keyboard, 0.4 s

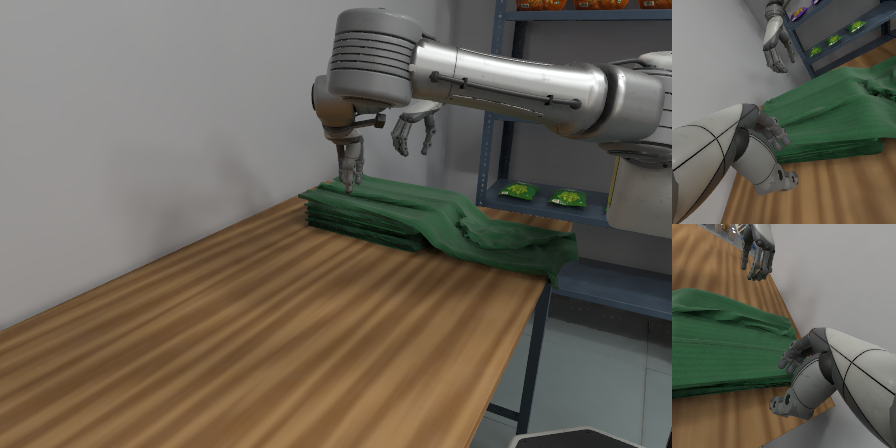R 215 319 1390, -5 100 -2, -94 -6 -34, 45, tips 14 20 134, 25 81 135, 7 82 135, -11 82 131. L 35 319 1082, 1 100 6, -18 6 -98, 42, tips 14 -22 134, 25 -80 136, 7 -80 136, -11 -81 132. Base. Camera 475, 0 36 93, 100 0 0

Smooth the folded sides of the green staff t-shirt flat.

R> a20 r2 w2 e7 z6 thumb 0 -3 0 index 0 2 0 middle 0 2 0 ring 0 3 0 L> a9 r2 w24 q10 z7 thumb 0 2 0 index 0 -2 0 middle 0 -2 0 ring 0 -2 0
